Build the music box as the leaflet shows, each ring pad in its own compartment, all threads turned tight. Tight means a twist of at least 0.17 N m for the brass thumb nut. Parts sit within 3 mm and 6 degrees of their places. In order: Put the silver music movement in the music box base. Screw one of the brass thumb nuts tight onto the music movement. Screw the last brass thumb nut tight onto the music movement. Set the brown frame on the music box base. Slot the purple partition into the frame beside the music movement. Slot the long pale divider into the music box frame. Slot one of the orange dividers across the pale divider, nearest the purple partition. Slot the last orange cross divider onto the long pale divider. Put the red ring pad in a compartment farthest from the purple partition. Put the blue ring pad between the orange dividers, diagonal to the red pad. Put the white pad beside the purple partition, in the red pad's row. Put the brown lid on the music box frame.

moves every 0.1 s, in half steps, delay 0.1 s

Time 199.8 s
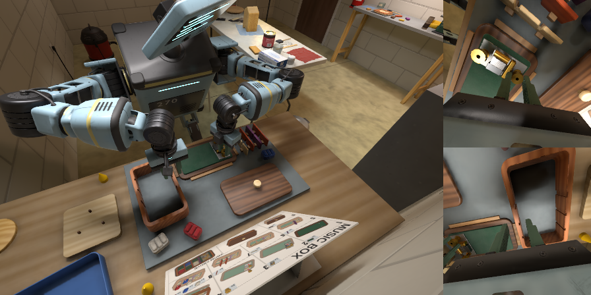C550 R464643342500600500412500453036e386584345 L507656378499600500574500432024e568606425

hold
hold
hold
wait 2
L500500500500494500500
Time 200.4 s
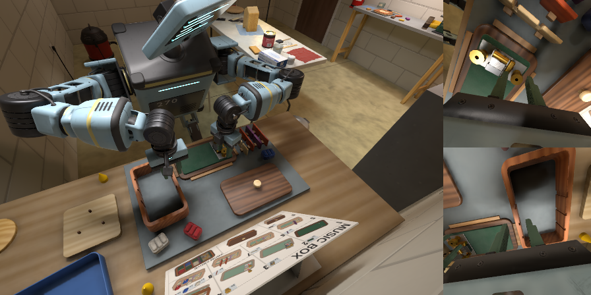C550 R464643342500600500412500453036e386584345 L508657378499600500573500432037e568607425

L500500500500484500500e497490499
L500500500500448500500
L500498500500412500500
L500498500500394500500e495488498
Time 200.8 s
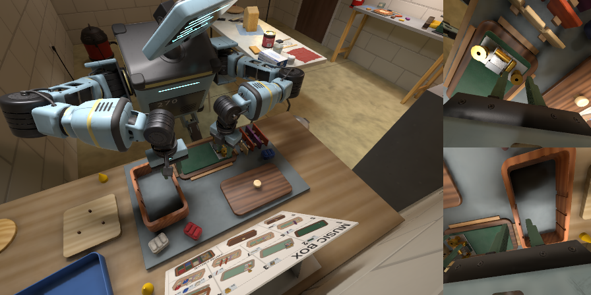C550 R464643342500600500412500453036e386584345 L507657378500600500584500446037e568605425

L500498500500390500500
L500498500500390500500
L500500500500392500500e501488502
L500498500500390500500
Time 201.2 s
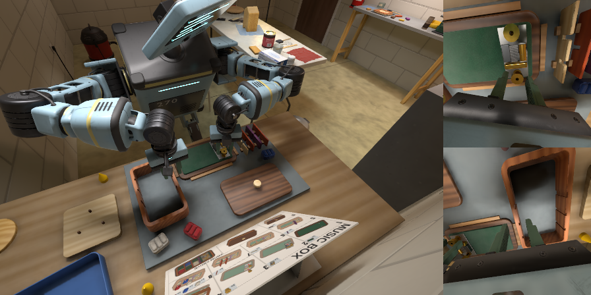C550 R464643342500600500412500453036e386584345 L507657378500600500595500533037e568603425

L500498500500390500500
L500498500500390500500e500488500
L500498500500390500500
L500498500500390500500e496480501
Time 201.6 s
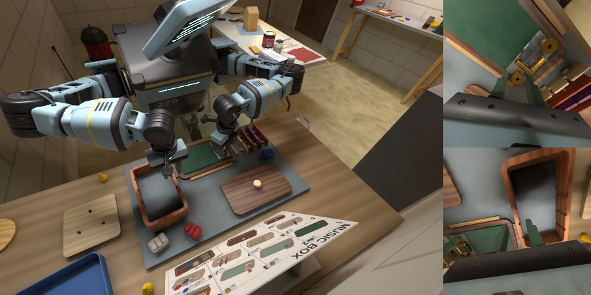C550 R464643342500600500412500453036e386584345 L508656378500600500550500587037e568601425

L500500500500396500500
L500498500500436500500
L500500500500478500500
L500500500500496500500
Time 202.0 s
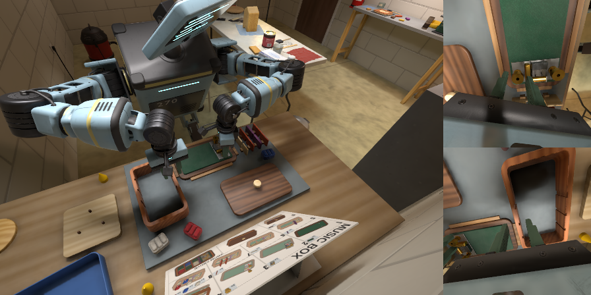C550 R464643342500600500412500453036e386584345 L507656378500600500484500599037e567598425

hold
hold
L500500500500506500463
L500500500500516500500
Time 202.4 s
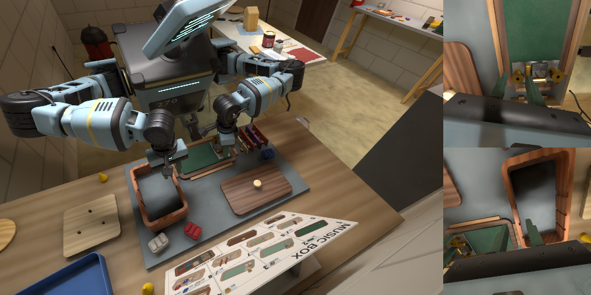C550 R464643342500600500412500453036e386584345 L507656378500600500482500598036e567598425

L500500500500552500500
L502500499500588500500
L502500499500606500500e498508501
L499500498500610500500
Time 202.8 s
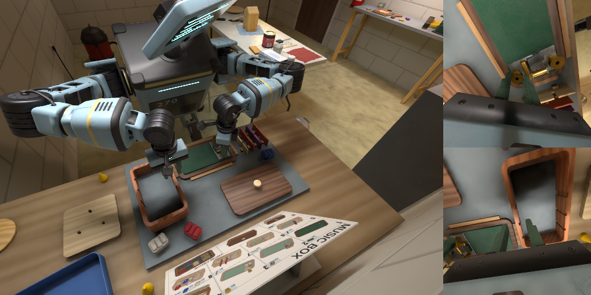C550 R464643342500600500412500453036e386584345 L508656378500600500537500593025e568600425

L497502499500614500500
L499502498500612500500e502510499
L499504498500610500500
L500506500500610500500
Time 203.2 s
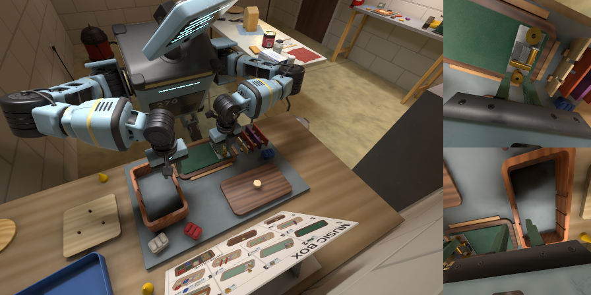C550 R464643342500600500412500453036e386585345 L508656378500600500593500536024e568603425

L500506500500612500500e499510498
L500506500502612499500
L500506500500610500500
L501506502500604500500e503510501
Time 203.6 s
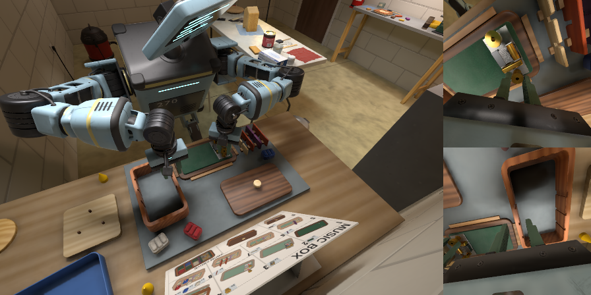C550 R464643342500600500412500453036e386584345 L507656377500600500594500466025e568604425

L503504501500568500500
hold
hold
hold
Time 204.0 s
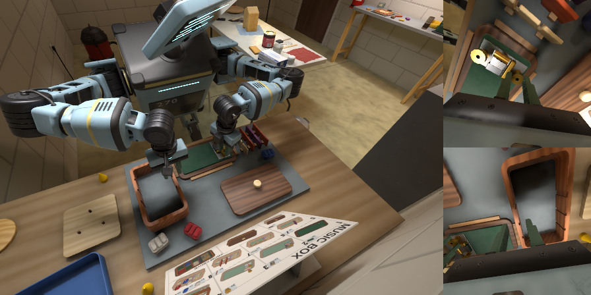C550 R464643342500600500412500453036e386584345 L507657378499600500574500432024e568606425

L502502499499500498513
hold
L500502500
hold
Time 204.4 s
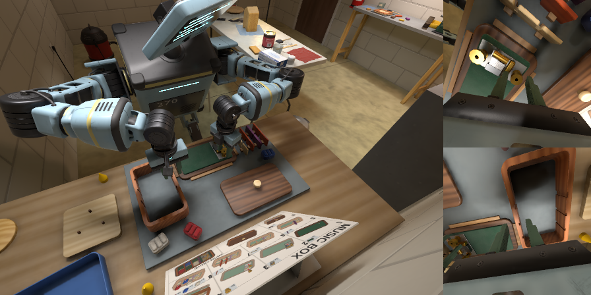C550 R464643342500600500412500453036e386584345 L508657378500600499574500432037e568606425

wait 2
R500508500500500500492 L500490500
R503514501 L500480500
R503520501 L503466503500498500500
R501520502 L510456509500492500500
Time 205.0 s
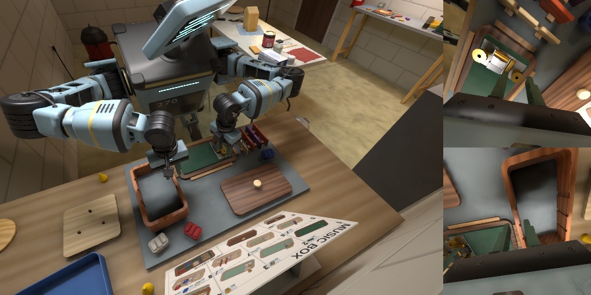C550 R464645342500600500412500453028e387585345 L507654378500600499574500432037e568605425

R501520502 L524452521500478500500
R501516502 L537458534500464500500
R503510501 L553470549500450500500e540480560
L566482562500438500500e549482580
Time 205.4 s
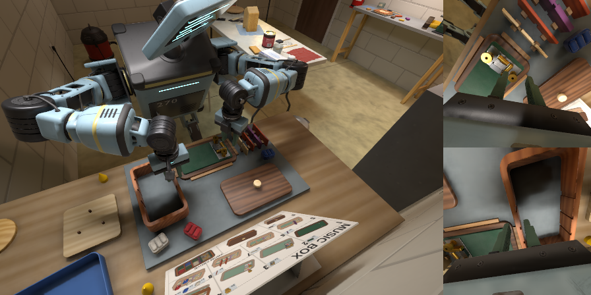C550 R465649342500600500412500453028e387587344 L515644385500600499588500453037e574599434

R500500500 L575492569502430499500
L576496571502428499500
L578500570500426500500
L575500569500428500500
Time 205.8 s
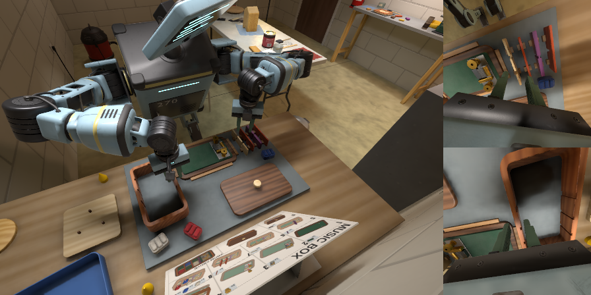C550 R465649342500600500412500453028e387587344 L531643400500600499600500505037e584600455

L564498560502438499500e524504591
L551498548502450499500e513500574
Re501494502 L535500532500466500500
L522500520500480500500
